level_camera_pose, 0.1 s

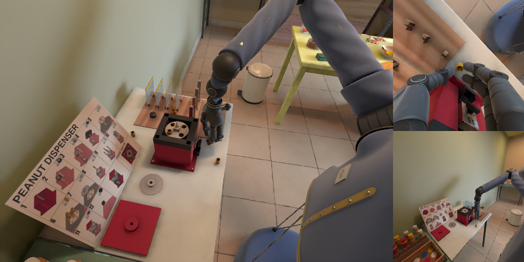R 96 736 645, 0 100 0, 45 0 -89, 17, tips 0 -20 176, 15 19 178, -15 19 178. Base. Camera 788, 4 74 67, 100 -5 0
R524684411500600500545500411017t500500500i500500500m500500500 B500500500

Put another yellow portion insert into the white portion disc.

R524686411500600500545500411017t500500501
